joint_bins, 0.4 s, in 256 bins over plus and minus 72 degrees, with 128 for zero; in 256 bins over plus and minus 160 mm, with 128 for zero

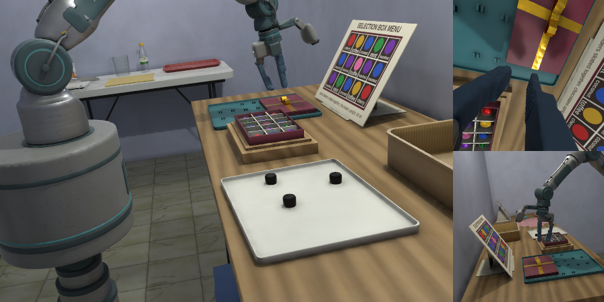R joints -4 44 82 -6 44 118, 714 29 111, 17 -6 -98, 93 -33 18, 28. Torso joints 157. Base. Camera -7 -1086 376, 39 86 -33, 89 -44 -11

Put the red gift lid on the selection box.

120 148 91 129 146 135 80 128 128 128 128
